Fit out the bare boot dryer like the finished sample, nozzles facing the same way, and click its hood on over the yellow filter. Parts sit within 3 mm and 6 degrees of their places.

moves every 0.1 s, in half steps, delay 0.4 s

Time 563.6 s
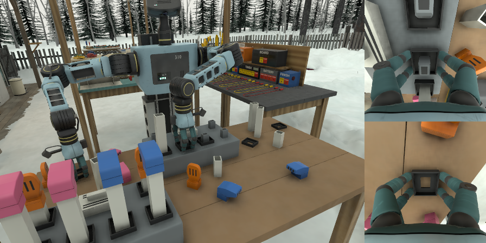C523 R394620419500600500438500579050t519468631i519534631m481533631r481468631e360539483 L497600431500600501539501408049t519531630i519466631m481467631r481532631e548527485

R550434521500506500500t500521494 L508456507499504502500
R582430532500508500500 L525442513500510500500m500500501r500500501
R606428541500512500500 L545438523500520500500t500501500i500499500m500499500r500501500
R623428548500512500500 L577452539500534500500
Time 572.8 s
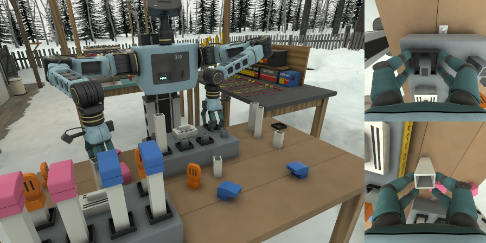C523 R433590391500600500432500574029t519477631i519522631m481518630r481482630e385527450 L528600472500600501539501408052t519534630i519465631m481466631r481534631e589522513

R528418500500490500500 L515434501500508500500t500500501r500500501
R546394498500484500500e536460483 L535426498500518500500t500493500i500506500m500506500r500493500
R572388497500476500500 L570440494500536500500t500488500i500512500m500511500r500487500
R593396496499468502500 L604458489500554500500t500490500r500488500
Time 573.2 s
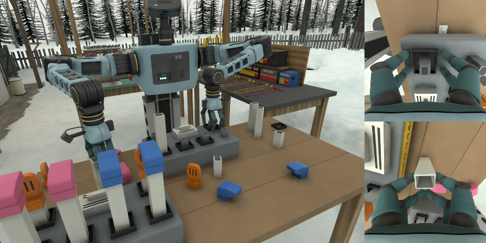C523 R434588391500600500432500573027t519478630i519521630m481506625r481495625e385526449 L529597472500600501539501408062t519539630i519461631m481461631r481541631e589520514

R620420504499456502500 L633476487500570500500t500495500i500509499m500509499r500491499
R640440513500444500500 L650486485500578500500t500498500i500503500m500503500r500496500
R648454533500436500500 L661492485499584497500t500493499i500511498m500511498r500489498
R648460550501432498500 L664492484499586497500t500500501i500500501m500500501r500500501e521516563
